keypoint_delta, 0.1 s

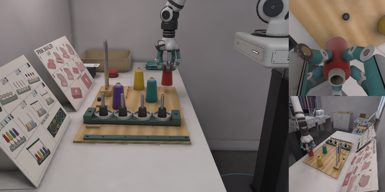R 116 332 1299, -1 100 0, -1 0 100, 39, tips 0 -27 146, 26 -8 146, 16 22 146, -16 23 146, -26 -8 146. Base. Camera 471, 0 35 94, 100 -1 0

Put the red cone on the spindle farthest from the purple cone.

R494467456500500514502500484t500513494i482505492m489485491r511485492l519506491 B500500500
